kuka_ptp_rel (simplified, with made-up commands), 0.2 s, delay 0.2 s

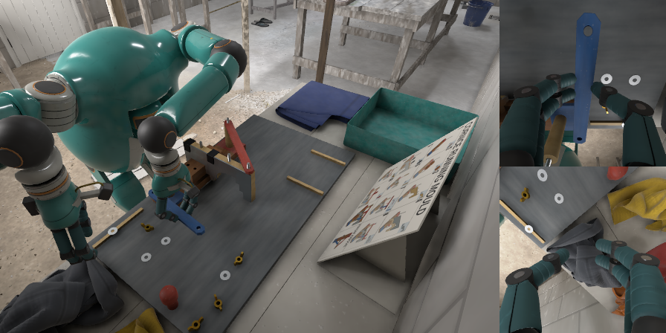R joints 104 106 -60 113 -70 98 -109, 421 -390 198, -1 0 -100, 82 -58 0, 34, tips 0 -27 145, 12 25 146, -12 24 146. L joints 132 9 -85 67 -75 84 -10, 439 -188 97, 1 2 -100, -8 -100 -2, 18, tips 0 19 145, 12 -16 146, -12 -16 146. Torso joints 376. Base. Camera 871 -473 686, -45 59 -67, 81 59 -2

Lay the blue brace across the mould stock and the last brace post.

R: PTP_REL {A1 0.00, A2 -0.09, A3 0.00, A4 -0.06, A5 -0.03, A6 0.03, A7 0.02}
L: PTP_REL {A1 1.66, A2 1.72, A3 2.43, A4 0.76, A5 1.24, A6 2.83, A7 -7.34}
L: GRIP(3.6)
